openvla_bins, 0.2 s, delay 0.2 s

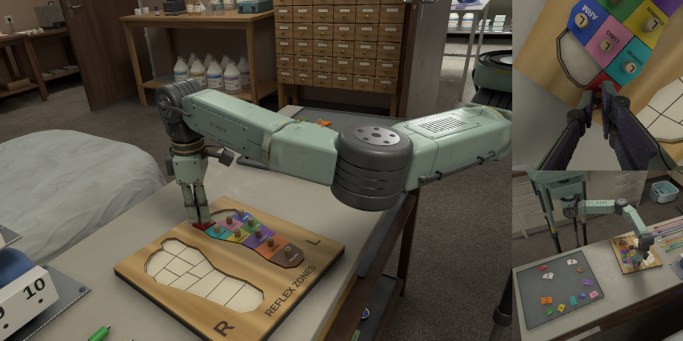R -119 89 811, 7 88 47, -2 47 -88, 10. Base. Camera 503, -7 -88 -47

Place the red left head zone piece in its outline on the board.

128 128 128 128 128 128 0 128 128 128
